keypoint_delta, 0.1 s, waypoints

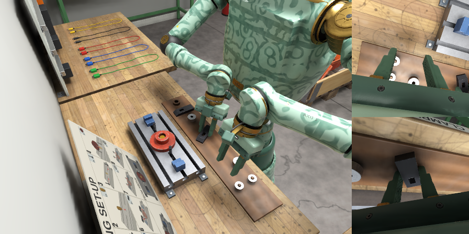R 92 662 618, -19 94 -29, 83 0 -56, 30. L 127 561 395, -26 95 -16, -53 0 85, 49. Base. Camera 688, -2 69 73, 100 3 0

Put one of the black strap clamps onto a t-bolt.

R500486499508499495491500507 L500500499500499502501501502 B500500500
